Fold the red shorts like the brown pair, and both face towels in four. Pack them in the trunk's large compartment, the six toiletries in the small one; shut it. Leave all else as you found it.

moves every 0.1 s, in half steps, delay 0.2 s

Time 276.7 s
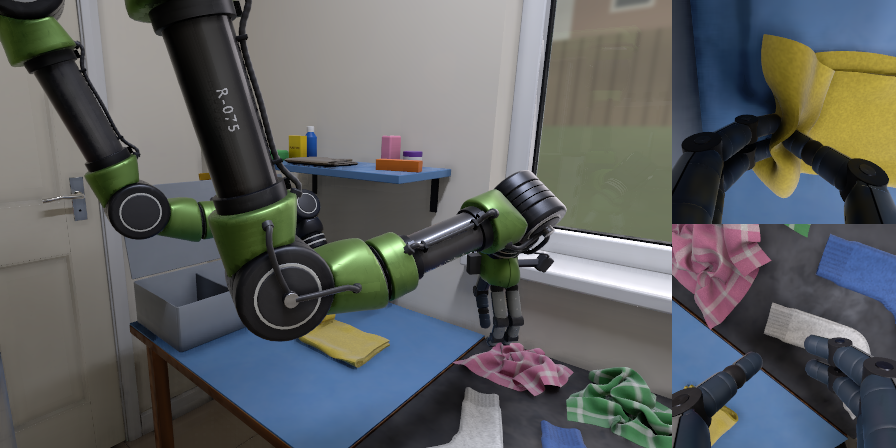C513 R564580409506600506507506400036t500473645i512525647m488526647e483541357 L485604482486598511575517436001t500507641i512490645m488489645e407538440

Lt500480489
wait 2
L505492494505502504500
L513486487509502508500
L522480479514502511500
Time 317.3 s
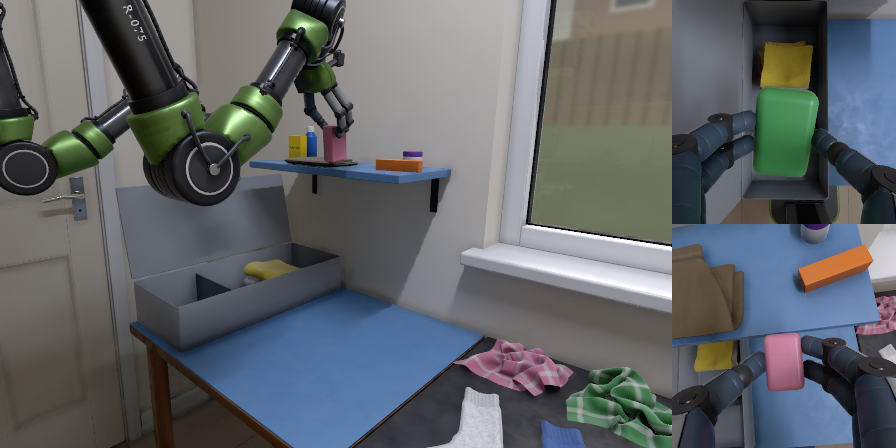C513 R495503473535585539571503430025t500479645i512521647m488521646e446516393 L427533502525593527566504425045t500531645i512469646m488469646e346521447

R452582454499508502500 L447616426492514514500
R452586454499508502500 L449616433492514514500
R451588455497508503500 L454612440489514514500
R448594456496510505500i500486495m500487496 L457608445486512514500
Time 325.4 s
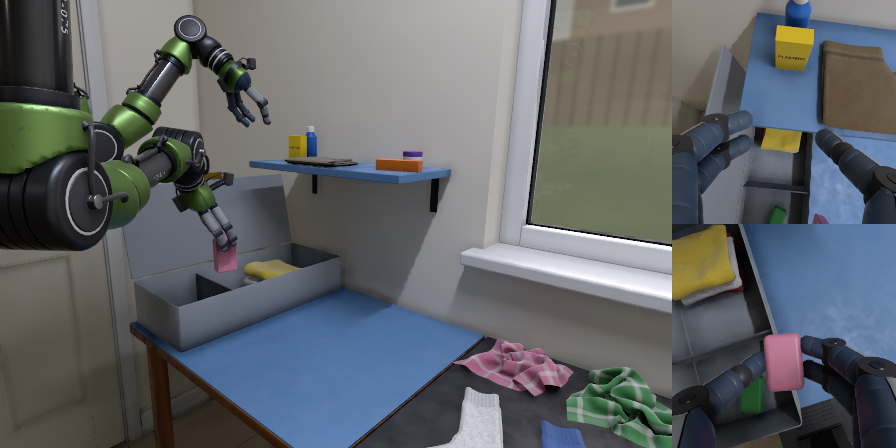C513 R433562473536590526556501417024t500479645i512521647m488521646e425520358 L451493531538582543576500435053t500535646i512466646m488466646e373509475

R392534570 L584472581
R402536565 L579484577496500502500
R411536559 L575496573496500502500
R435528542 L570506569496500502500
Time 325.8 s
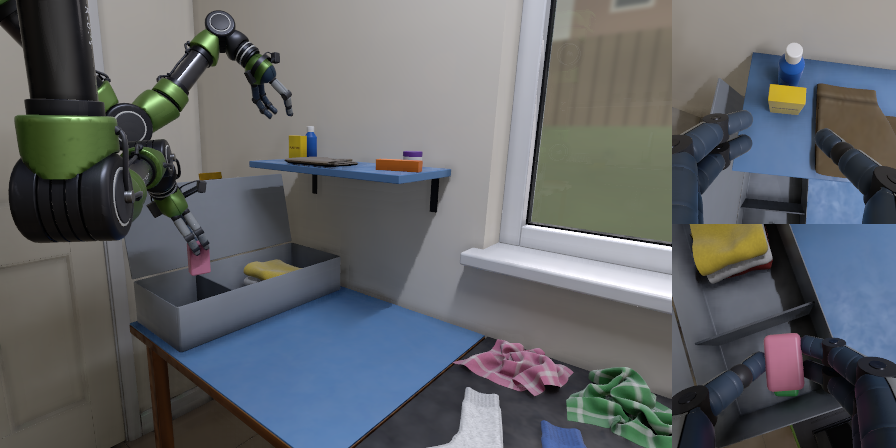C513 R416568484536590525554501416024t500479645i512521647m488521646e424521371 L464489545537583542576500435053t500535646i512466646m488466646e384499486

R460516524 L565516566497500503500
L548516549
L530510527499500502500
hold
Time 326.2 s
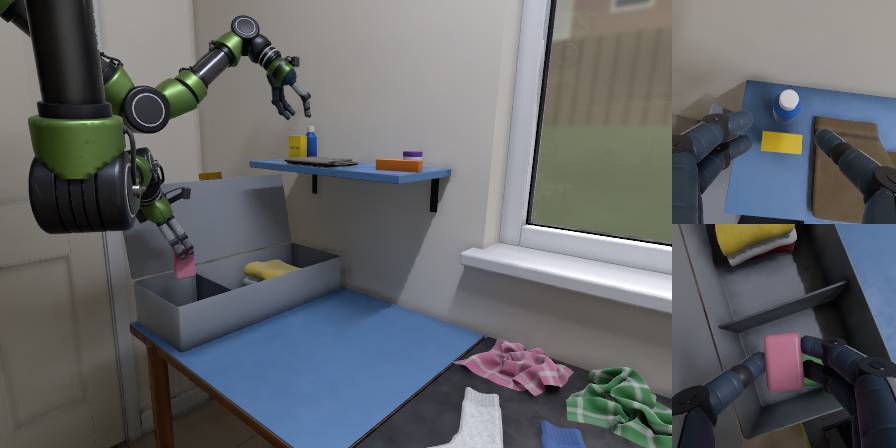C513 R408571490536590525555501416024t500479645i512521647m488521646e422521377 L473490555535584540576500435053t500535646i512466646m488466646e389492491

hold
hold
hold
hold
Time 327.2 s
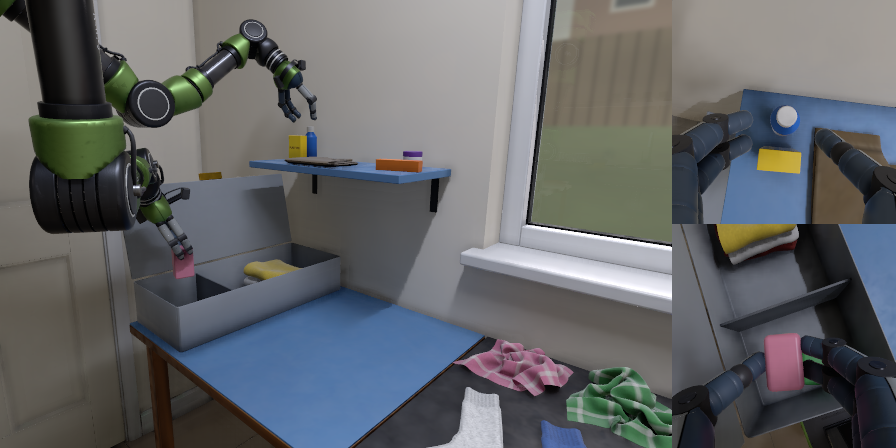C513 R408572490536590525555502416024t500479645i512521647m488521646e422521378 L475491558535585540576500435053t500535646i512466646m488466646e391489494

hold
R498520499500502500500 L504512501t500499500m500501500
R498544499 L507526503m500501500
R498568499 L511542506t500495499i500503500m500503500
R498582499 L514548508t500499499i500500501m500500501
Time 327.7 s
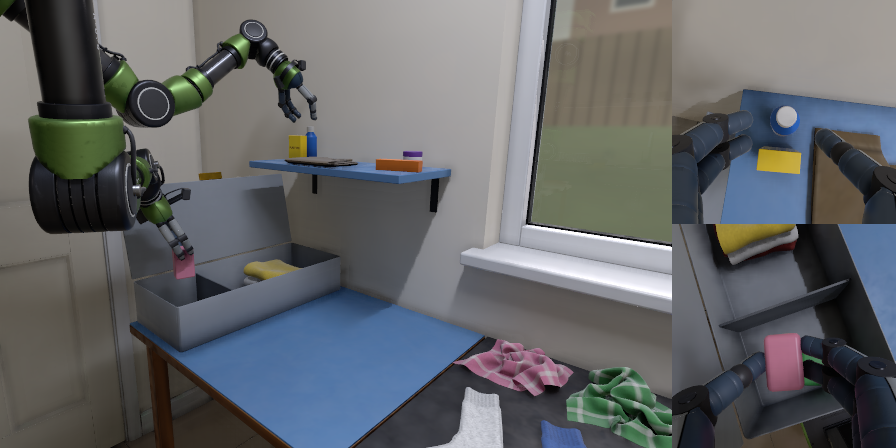C513 R408573490536590525554502416024t500479645i512521647m488521646e422521378 L476492558535585540576500435053t500535646i512466646m488466646e391489494

R498588499 L514548508i500501500m500501500
R498590496 L514546508t500501500
R498586496 L509542508i500501500
R498576496 L508536506
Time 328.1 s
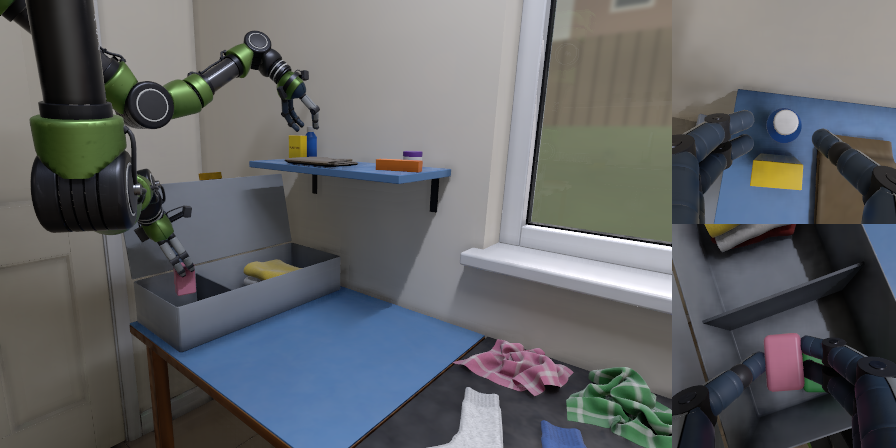C513 R408586490536590525554502416024t500479645i512521647m488521646e422521380 L478500560535585540576500435050t500533645i512467647m488467647e390490493

R500552497 L505524504
R500528497
L500504497
hold
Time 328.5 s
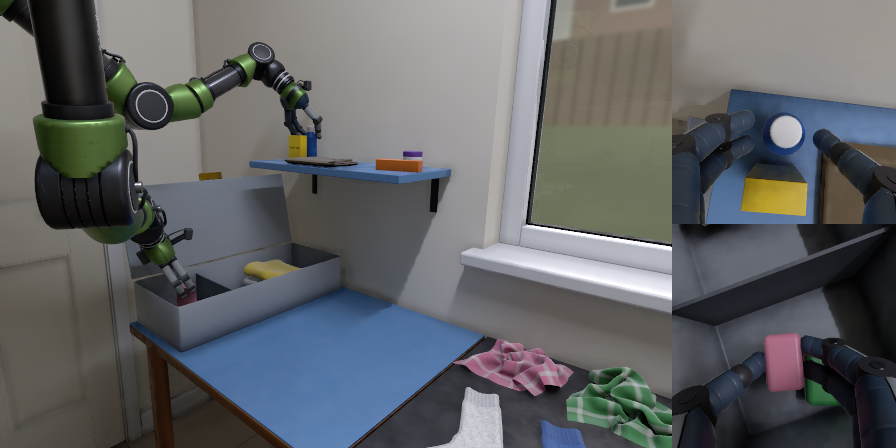C513 R408596490536590525554502416024t500479645i512521647m488521646e421520382 L479505561535585540576500435049t500534645i512467647m488467646e390490493

hold
hold
hold
hold
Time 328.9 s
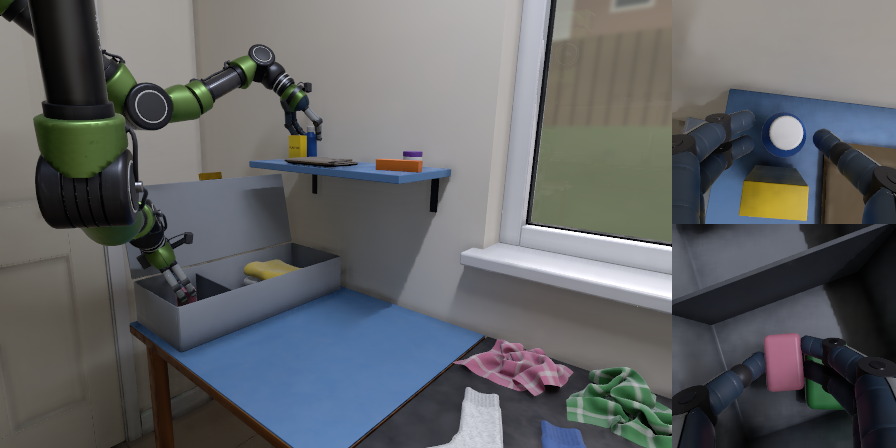C513 R408598490536590525554502416024t500479645i512521647m488521646e421520382 L479506561535585540576500435049t500534645i512467647m488467646e390490493

R498500499t500513496i500486495m500486495
R498506499
R498508499
R500510497
R500510497
R500510497
R498510499
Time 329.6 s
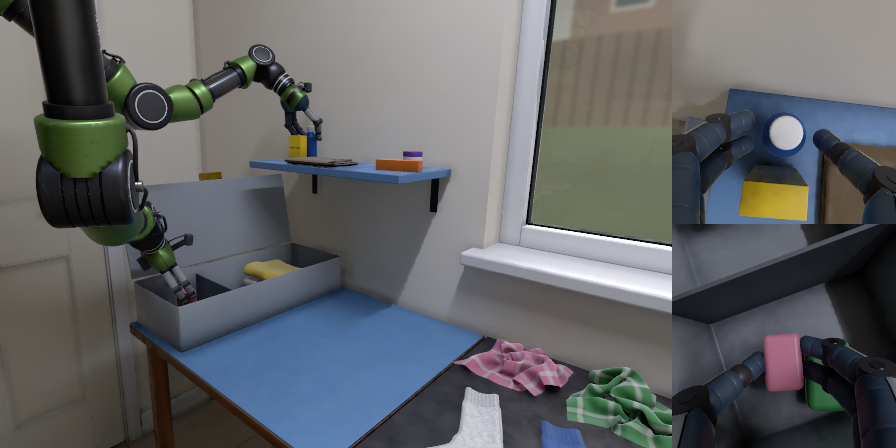C513 R408599490536590525554502416025t500478645i512520646m488520646e421520383 L479506561535585540576500435049t500534645i512467647m488467646e390490493

R500498497
hold
hold
hold
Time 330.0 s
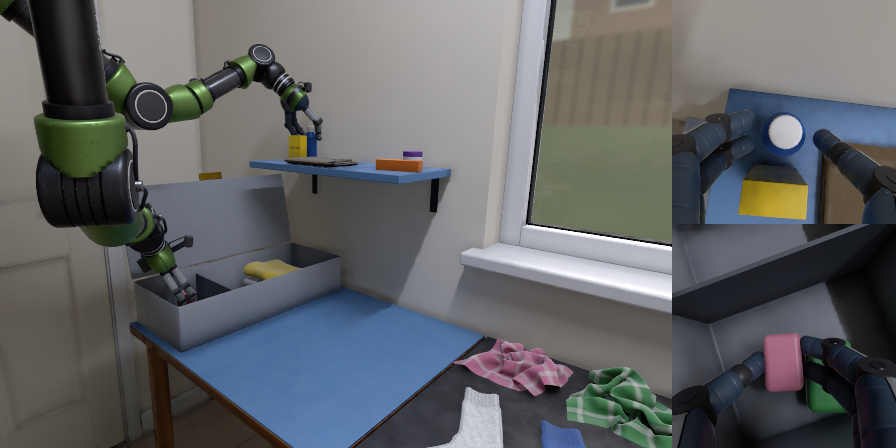C513 R408600489536590525554502416024t500478645i512520646m488520646e421520383 L479506561535585540576500435049t500534645i512467647m488467646e390490493

hold
hold
Rt500512497i500489497m500490497 Lt500497500i500504500m500503500
Rt500504499i500496499m500496499 Lt500496500i500505500m500505500
Rt500499500i500501500m500501500 Lt500496500i500505500
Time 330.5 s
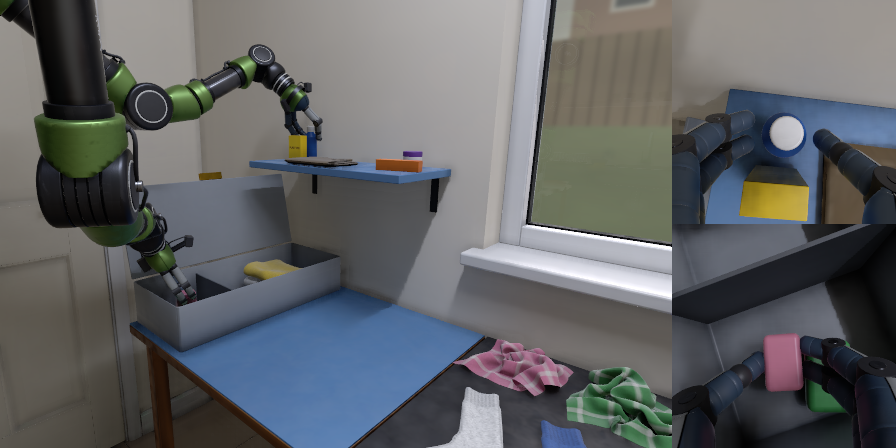C513 R408600489536590525554502416025t500478645i512520646m488520646e421520383 L479506561535585540576500435049t500534645i512467647m488467646e390490493

Rt500498500i500502500m500502500 Lt500496500i500505500m500505500
Rt500497500i500503500m500503500 Lt500496500i500505500m500505500
Rt500496500i500504500m500504500 Lt500496500i500505500m500505500
Rt500495500i500506500m500506500 Lt500496500i500505500m500505500
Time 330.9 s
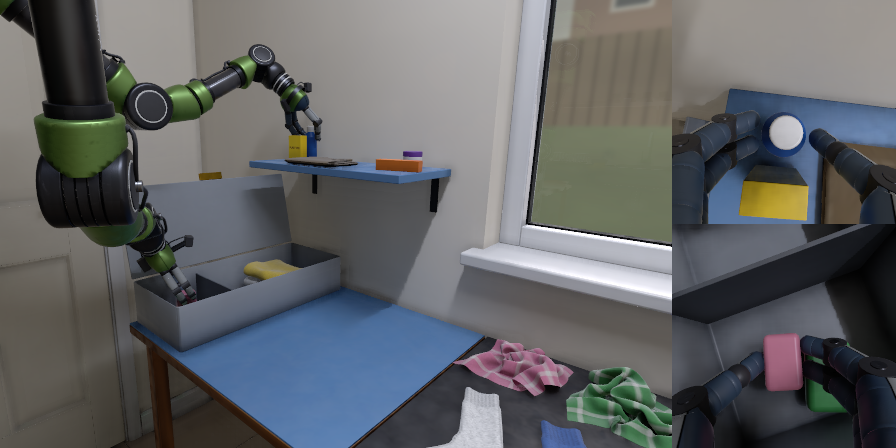C513 R408600489536590525554502416029t500476646i512522647m488522646e421520383 L479506561535585540576500435039t500529645i512473647m488473646e390490493

Lt500496500i500505500m500505500
Lt500501500i500505500m500500501
Lt500495499i500504499m500504499
Lt500489496i500508497m500508497
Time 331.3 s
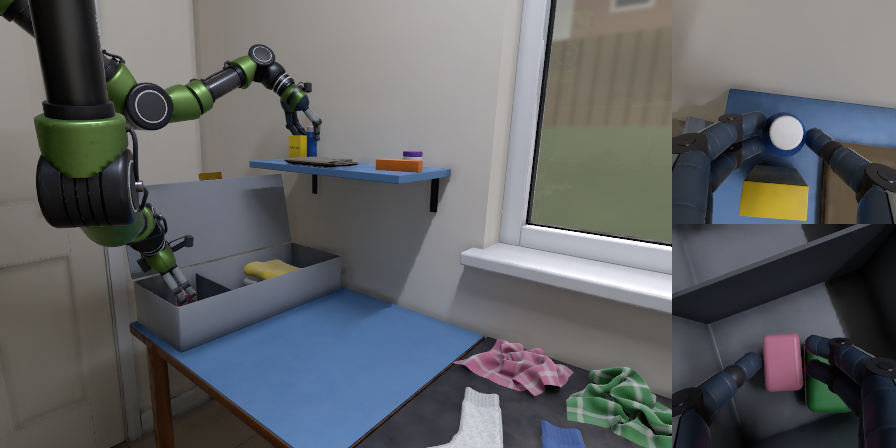C513 R408600489536590525554502416039t500471646i512527647m488527646e421520383 L479506561535585540576500435032t500526645i512477647m488477647e390490493

Lt500485495i500509496m500510496
R498496499 Lt500489497i500508498m500507498
R497472497 Lt500489497i500509497m500509497
R497444495t500499500i500501500m500501500
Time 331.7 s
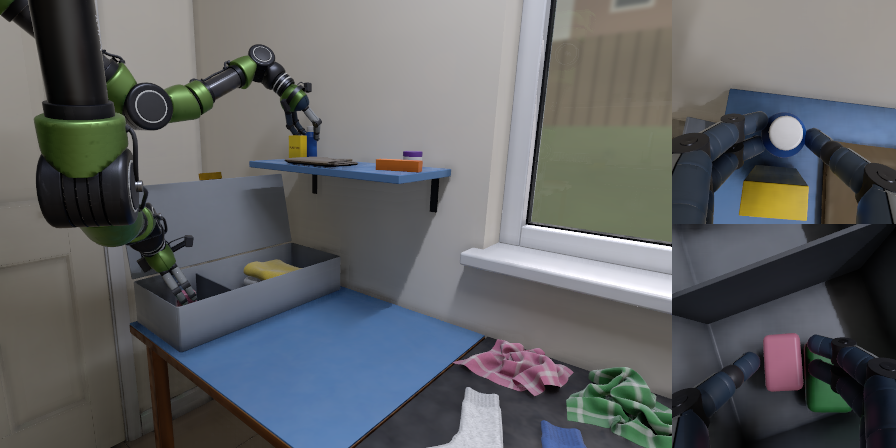C513 R408600490536590525554502416040t500471646i512528647m488528646e421520383 L479506561535585540576500435030t500524644i512478646m488477646e390490493

R499418492 Li500510497
R505404491t500498500i500502500m500502500 Lt500489497m500510497
R519394489 Lt500488497i500510497
R533394485499500502500t500498500i500502500m500502500
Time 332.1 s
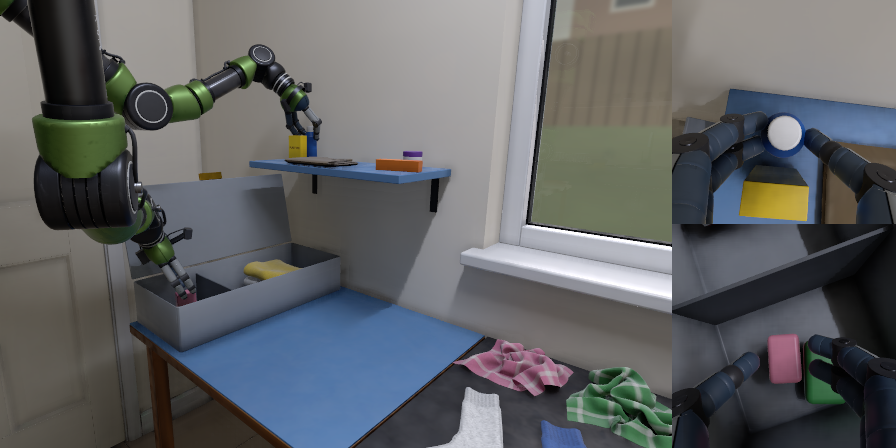C513 R408591489536590525554502416042t500470646i512529647m488529646e422521379 L479506561535585540576500435030t500524644i512478646m488477646e390490493

R545400480502498501500 Li500511497
R556410476502496501500t500498500i500502500m500502500 Lt500487496m500511497
R569420468503494500500t500499500
R584426463504492501500t500498500i500502500m500502500 Li500512496
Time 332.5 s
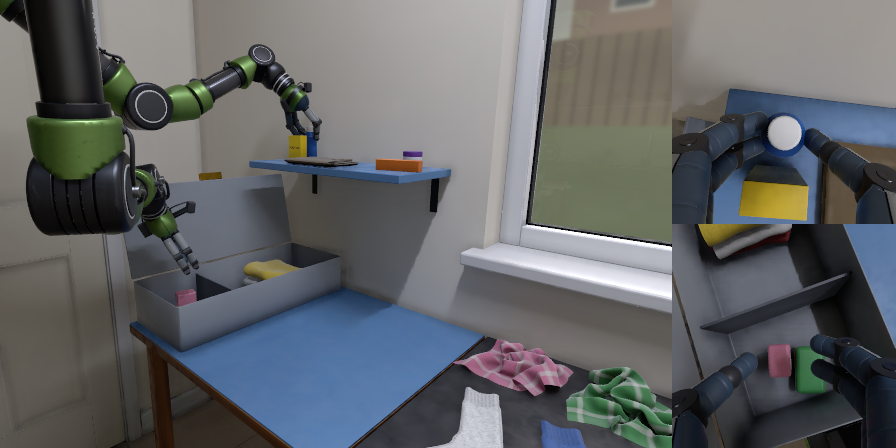C513 R412577488535590525554502416045t500468646i512530647m488530646e423521375 L479506561535585540576500435029t500524645i512478646m488477646e390490493

R599432454506490499500t500499500
R610434450506490499500t500499500 Lt500486496m500512497
R620438447506490499500t500499500i500501500
R626438445506492499500t500498500i500502500m500502500
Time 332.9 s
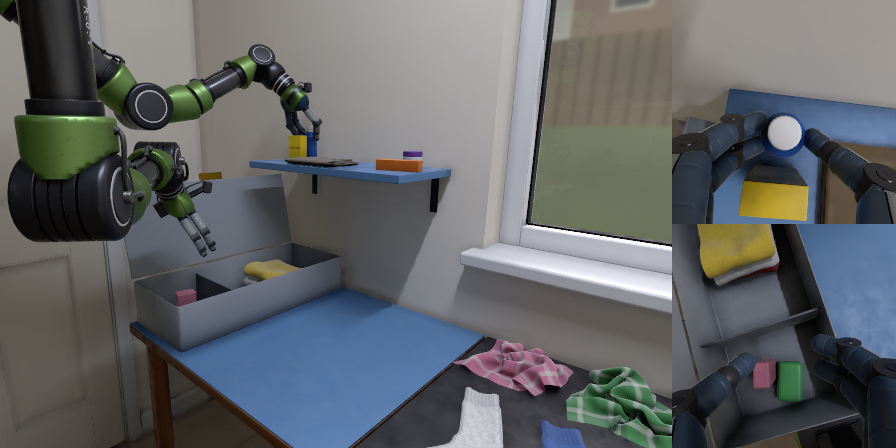C513 R426564482533590529558505419048t500467646i512532647m488532646e425521364 L479506561535585540576500435029t500524645i512478646m488477646e390490493

R628436447506492499500 Lt500485495i500513496
R628432449506492499500
R623428456504490498500
R621422462502490494500t500499500i500501500m500501500
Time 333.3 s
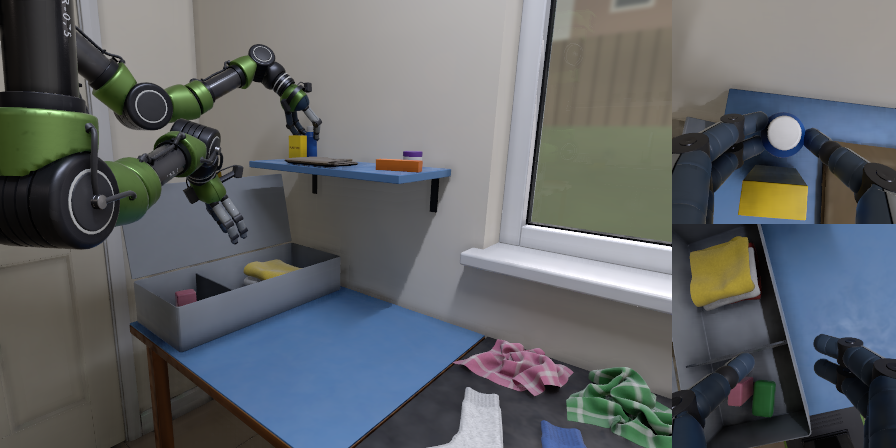C513 R444556475531589533562507422051t500465646i512533647m488533646e423520359 L479506561535585540576500435029t500524645i512478646m488477646e390490493

R617414466501490493500
R616408468499492492500t500498500i500502500m500502500
R616402471499492492500
R617400473499492492500i500502500
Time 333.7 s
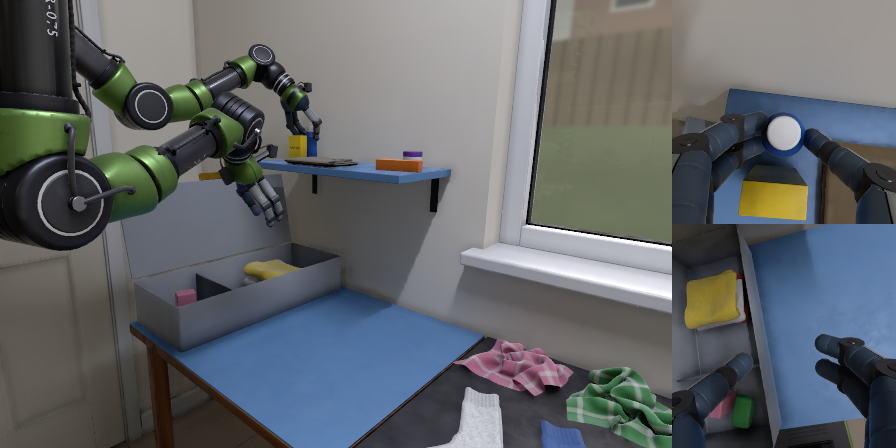C513 R465542469530588537567508426053t500464646i512534647m488534646e421521364 L479506561535585540576500435029t500524644i512478646m488477647e390490493

R616400478499492492500t500499500
R612402485499492492500t500499500m500502500
R609406493499492492500i500501500
R604412502499492492500t500499500i500501500
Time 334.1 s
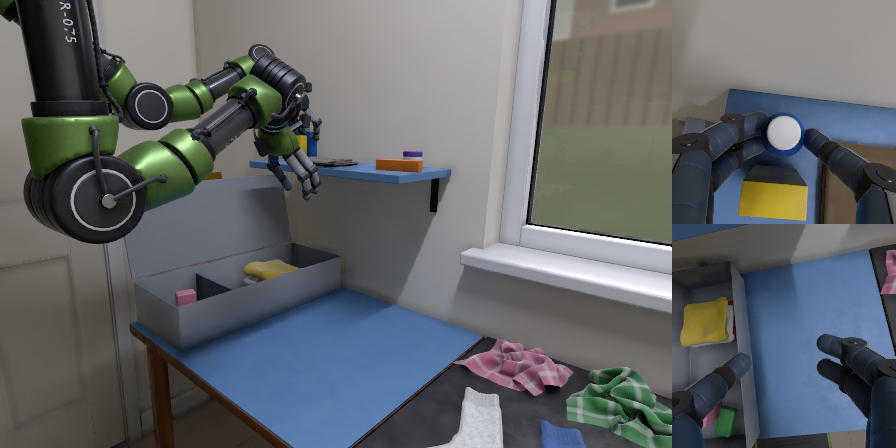C513 R484527466532586539570506429055t500463646i512536646m488535646e430521376 L480506561535585540576500435029t500524644i512478646m488477647e390490493

R602418513498492493500t500499500
R601422525497494497500
R604426537496496499500
R605430549494496501500t500499500i500501500
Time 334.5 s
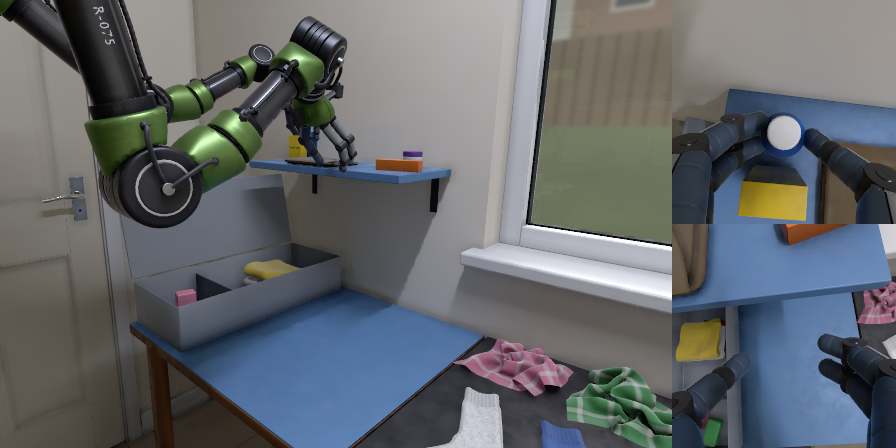C513 R501513467534585540574503432057t500462646i512537646m488537646e445517388 L480506561535585540576500435029t500524644i512478646m488477647e390490492

R606436557494496501500
R601446563496496502500
R594460568495498503500
R587476570
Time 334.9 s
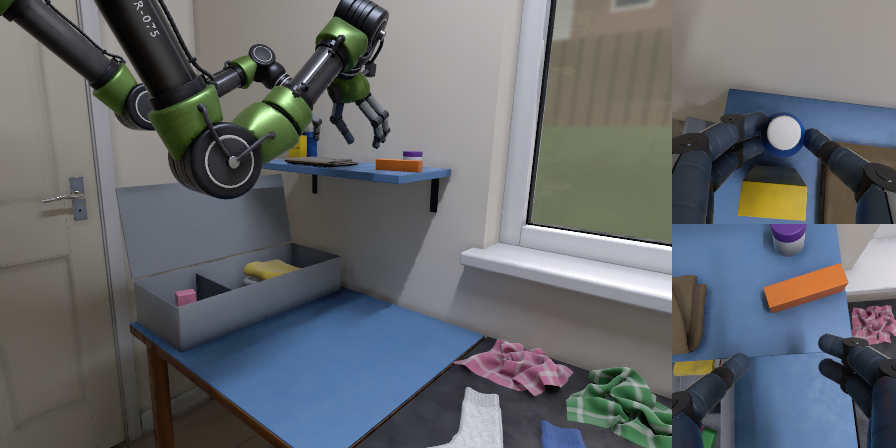C513 R515504474532586538575501434058t500462646i512537646m488537646e458510398 L480506561535585540576500435029t500524644i512478646m488477647e390490492

R579492571495500503500
R573504572495500503500
R567514572495500503500
R564520570495500503500
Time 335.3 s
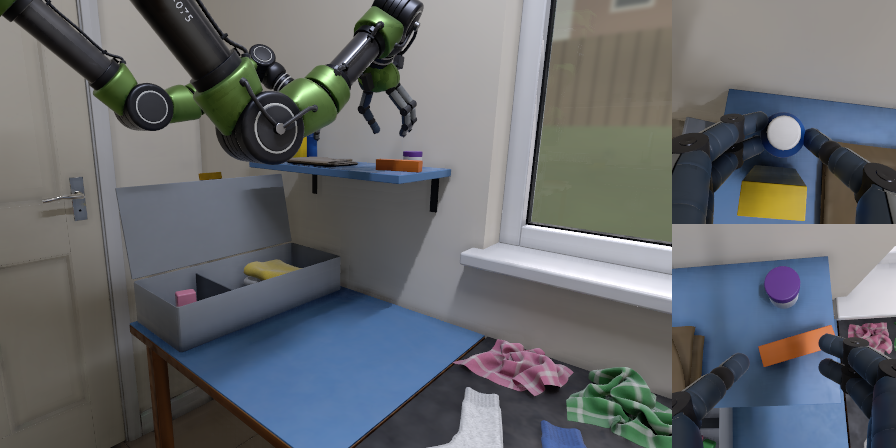C513 R531500487530589536576501435058t500461645i512537646m488537646e473497410 L480506561535585540576500435029t500524644i512478646m488477647e390490492

R545520552
hold
hold
hold
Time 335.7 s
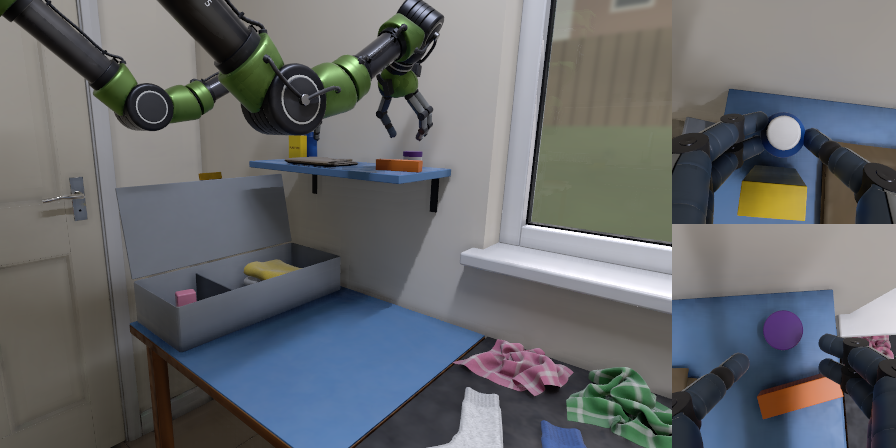C513 R540503497528590533576501435058t500461645i512537646m488537646e479489416 L480506561535585540576500435029t500524644i512478646m488477647e390490492

hold
hold
hold
hold
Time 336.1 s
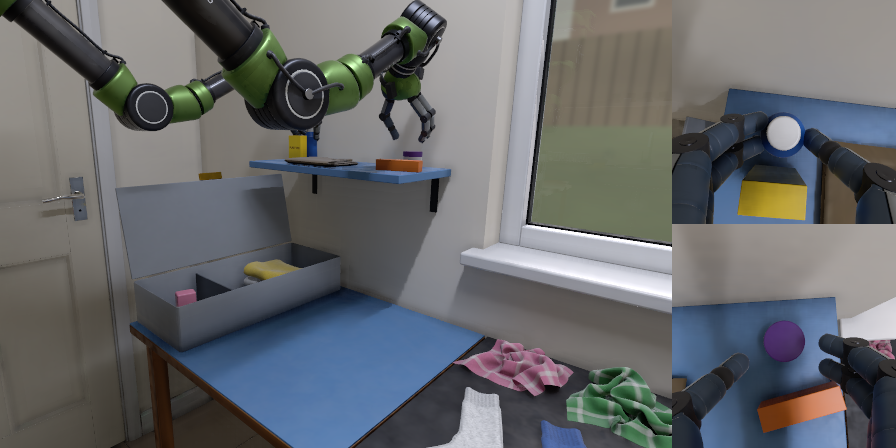C513 R541503498528590533576500435058t500461645i512537646m488537646e479489416 L480506561535585540576500435029t500524644i512478646m488477647e390490492

hold
R496498499 L496498499
hold
hold
R502510504
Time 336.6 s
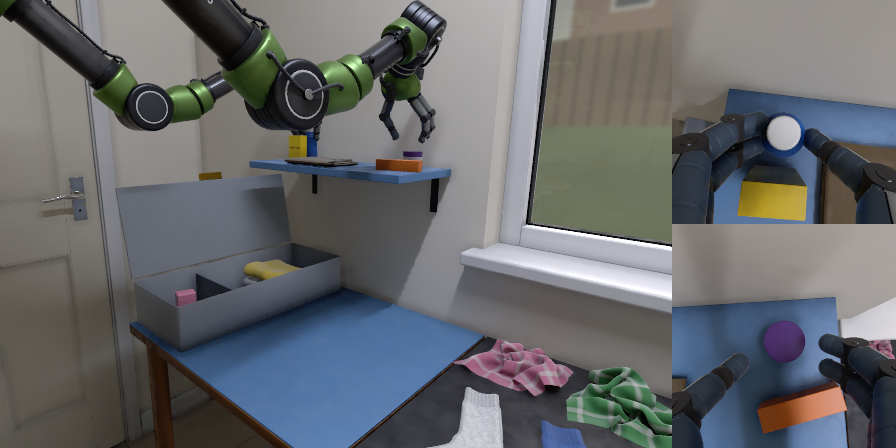C513 R541503498528590533576500435058t500461645i512537646m488537646e478489416 L480506561535585540576500435029t500524644i512478646m488477647e390490492

R507522508
R508534512501500498500
R510538513t500501500i500499500m500499500
R508540512
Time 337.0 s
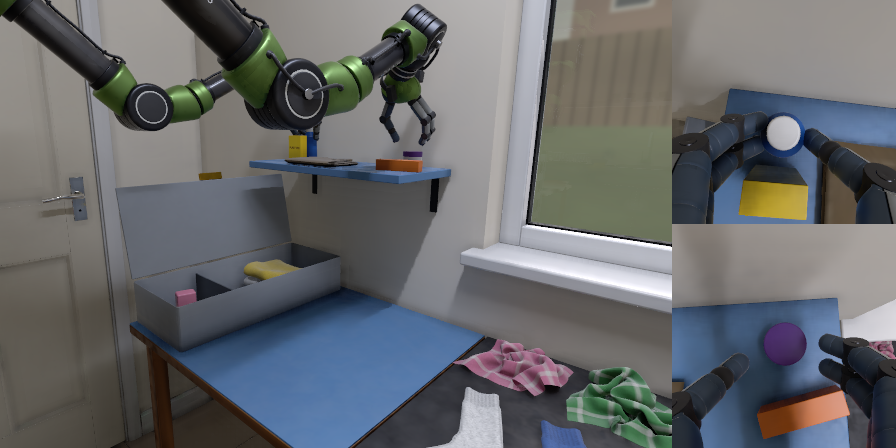C513 R542505499528590533576500435058t500461645i512537646m488537646e478489417 L479506561535585540576500435029t500524644i512478646m488477647e390491492

R508538509
R505526507
hold
hold
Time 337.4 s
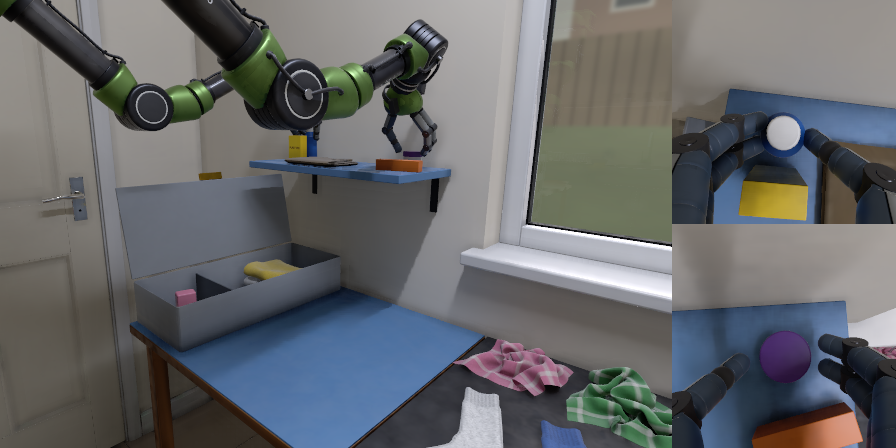C513 R543512501528590534576500435057t500462646i512537646m488536646e478489417 L479506561535585540576500435029t500524644i512478646m488477647e390491492

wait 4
R497498497
hold
hold
Rt500505500i500495500m500495500
hold
Rt500505500i500495500
